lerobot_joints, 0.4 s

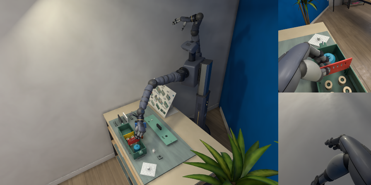R joints 163 12 -53 73 87 -104 36, 222 9 826, 68 7 -73, 59 54 60, 96, tips 15 -12 123, 21 106 124, 4 106 125, -13 107 122, -28 104 102. L joints 100 62 122 51 16 19 -83, 104 956 127, 19 51 -84, 91 -41 -4, 0, tips 15 -40 124, 25 -53 125, 6 -53 125, -10 -42 56, -22 -41 51. Torso joints 695. Base. Camera -627 1666 1219, 56 -63 -53, -78 -62 -10
{"right_j1.pos": 162.8, "right_j2.pos": 12.3, "right_j3.pos": -53.3, "right_j4.pos": 73.4, "right_j5.pos": 87.4, "right_j6.pos": -103.9, "right_j7.pos": 35.9, "right_grip.pos": 100, "right_thumb_x.pos": 14.9, "right_thumb_y.pos": -12.1, "right_thumb_z.pos": 123.1, "right_index_x.pos": 21.1, "right_index_y.pos": 105.6, "right_index_z.pos": 124.2, "right_middle_x.pos": 3.9, "right_middle_y.pos": 106.3, "right_middle_z.pos": 125.3, "right_ring_x.pos": -12.5, "right_ring_y.pos": 106.7, "right_ring_z.pos": 121.6, "right_little_x.pos": -28.1, "right_little_y.pos": 104.4, "right_little_z.pos": 102.2, "left_j1.pos": 100.1, "left_j2.pos": 62.2, "left_j3.pos": 121.5, "left_j4.pos": 51.2, "left_j5.pos": 16.0, "left_j6.pos": 19.3, "left_j7.pos": -82.7, "left_grip.pos": 0, "left_thumb_x.pos": 14.9, "left_thumb_y.pos": -39.9, "left_thumb_z.pos": 123.8, "left_index_x.pos": 24.6, "left_index_y.pos": -53.0, "left_index_z.pos": 125.0, "left_middle_x.pos": 6.1, "left_middle_y.pos": -53.3, "left_middle_z.pos": 124.7, "left_ring_x.pos": -10.0, "left_ring_y.pos": -42.1, "left_ring_z.pos": 56.3, "left_little_x.pos": -21.7, "left_little_y.pos": -41.4, "left_little_z.pos": 50.9, "t1.pos": 695.0, "forward.pos": 0.0, "left.pos": 0.0, "turn_left.pos": 0.0}

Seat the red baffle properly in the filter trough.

{"right_j1.pos": 162.8, "right_j2.pos": 12.3, "right_j3.pos": -53.3, "right_j4.pos": 73.4, "right_j5.pos": 87.4, "right_j6.pos": -103.9, "right_j7.pos": 35.9, "right_grip.pos": 100, "right_thumb_x.pos": 14.9, "right_thumb_y.pos": -12.0, "right_thumb_z.pos": 123.1, "right_index_x.pos": 21.1, "right_index_y.pos": 105.6, "right_index_z.pos": 124.3, "right_middle_x.pos": 3.9, "right_middle_y.pos": 106.3, "right_middle_z.pos": 125.3, "right_ring_x.pos": -12.6, "right_ring_y.pos": 106.7, "right_ring_z.pos": 121.6, "right_little_x.pos": -28.2, "right_little_y.pos": 104.3, "right_little_z.pos": 102.2, "left_j1.pos": 93.0, "left_j2.pos": 63.6, "left_j3.pos": 127.2, "left_j4.pos": 46.8, "left_j5.pos": 15.4, "left_j6.pos": 21.1, "left_j7.pos": -80.6, "left_grip.pos": 0, "left_thumb_x.pos": 18.1, "left_thumb_y.pos": -66.1, "left_thumb_z.pos": 111.3, "left_index_x.pos": 20.6, "left_index_y.pos": -39.6, "left_index_z.pos": 119.0, "left_middle_x.pos": 5.4, "left_middle_y.pos": -42.5, "left_middle_z.pos": 118.4, "left_ring_x.pos": -10.5, "left_ring_y.pos": -41.6, "left_ring_z.pos": 56.9, "left_little_x.pos": -21.4, "left_little_y.pos": -41.4, "left_little_z.pos": 50.8, "t1.pos": 695.0, "forward.pos": 0.0, "left.pos": 0.0, "turn_left.pos": 0.0}
